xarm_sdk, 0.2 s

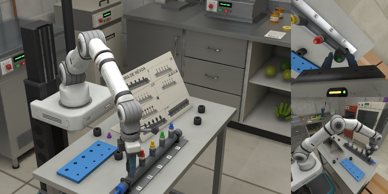R 627 -348 96, -1 0 -100, 72 -69 -1, 43. Camera 1303 -1326 987, -47 75 -46, 85 53 -1
arm.set_servo_cartesian([626.8, -348.4, 95.7, -179.6, 0.1, 46.4])
arm.set_gripper_position(335)

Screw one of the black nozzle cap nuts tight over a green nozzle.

arm.set_servo_cartesian([626.6, -349.4, 95.4, -179.6, 0.1, 69.4])
